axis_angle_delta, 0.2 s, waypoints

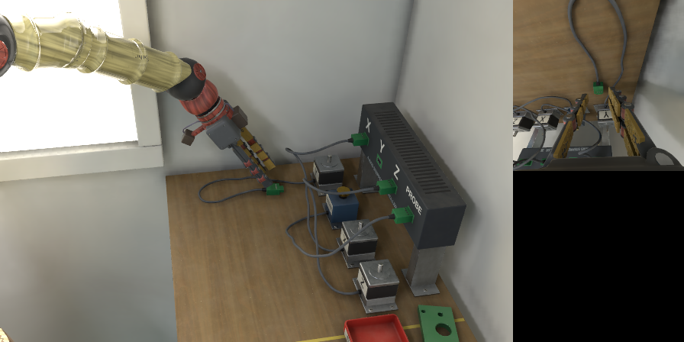R 612 466 59, 57 1 -82, -4 100 -1, 43. Camera 580 -515 812, 1 79 -61, 100 -1 1

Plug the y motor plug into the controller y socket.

position: 0.3 0.0 -1.9; gripper: 3.1
